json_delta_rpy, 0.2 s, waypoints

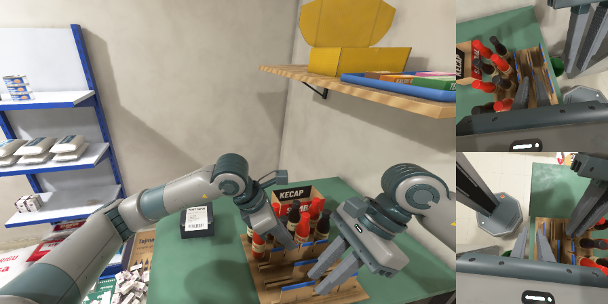R 465 -67 1043, -18 41 -90, 91 41 0, 22. L 553 1 1040, 24 -53 -81, -91 -41 1, 15. Base. Head 18 26. Camera 144 28 1485, 85 28 -45, 32 -95 0

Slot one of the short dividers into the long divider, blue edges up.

{"right": {"position": {"x": -0.3, "y": 0.8, "z": 0.1}}, "left": {"position": {"x": -0.2, "y": 0.8, "z": 0.1}, "rotation": {"roll": -0.2, "pitch": -0.1, "yaw": 0.3}}, "base": {"forward": 20.3, "left": -27.0, "turn_left": 2.5}}
